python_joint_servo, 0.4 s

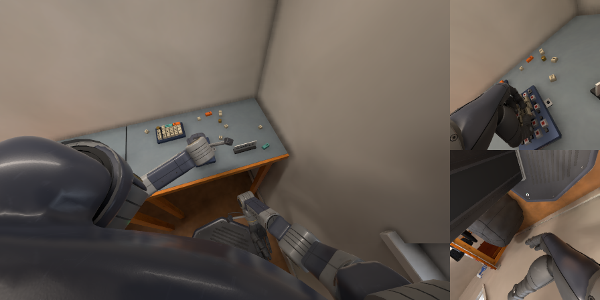R joints -29 20 -37 23 28 -109 8, 108 -149 656, -73 -62 27, -19 -19 -96, 96, tips 15 -12 123, 21 106 124, 4 106 125, -13 107 122, -28 104 102. L joints 85 29 -115 117 -13 -91 72, 404 240 837, 5 4 -100, -79 -61 -6, 5, tips 18 -31 107, 18 -59 109, 7 -44 67, -9 -41 60, -21 -41 54. Torso joints 593. Base. Camera 96 24 1439, 49 18 -86, 34 -94 0
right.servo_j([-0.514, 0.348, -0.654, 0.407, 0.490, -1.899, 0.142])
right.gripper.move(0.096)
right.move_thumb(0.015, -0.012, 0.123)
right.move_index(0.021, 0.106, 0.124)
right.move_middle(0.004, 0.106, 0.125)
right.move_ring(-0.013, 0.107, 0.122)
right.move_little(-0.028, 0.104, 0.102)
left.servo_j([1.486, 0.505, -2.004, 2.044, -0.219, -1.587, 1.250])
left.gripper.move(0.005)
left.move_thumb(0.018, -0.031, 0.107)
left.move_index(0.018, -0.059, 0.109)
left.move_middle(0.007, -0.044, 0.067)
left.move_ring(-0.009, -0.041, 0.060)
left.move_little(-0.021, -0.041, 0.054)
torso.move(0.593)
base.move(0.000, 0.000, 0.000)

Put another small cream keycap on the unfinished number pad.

right.servo_j([-0.514, 0.348, -0.654, 0.406, 0.490, -1.899, 0.142])
left.servo_j([1.476, 0.491, -1.997, 2.036, -0.233, -1.601, 1.259])
left.gripper.move(0.000)
left.move_thumb(0.018, -0.035, 0.105)
left.move_index(0.019, -0.053, 0.107)
left.move_middle(0.007, -0.044, 0.066)
left.move_ring(-0.010, -0.041, 0.059)
base.move(0.000, 0.000, -0.001)
